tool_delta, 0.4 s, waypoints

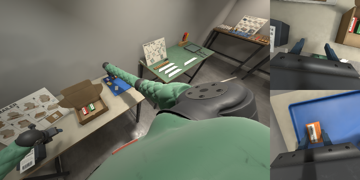R -268 822 850, 19 97 17, 65 0 -76, 41. L -564 698 146, -22 93 30, 80 0 60, 70. Base. Camera 844, 1 79 62, 100 -1 0

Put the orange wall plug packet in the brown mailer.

R505502479500500499491 B500500500
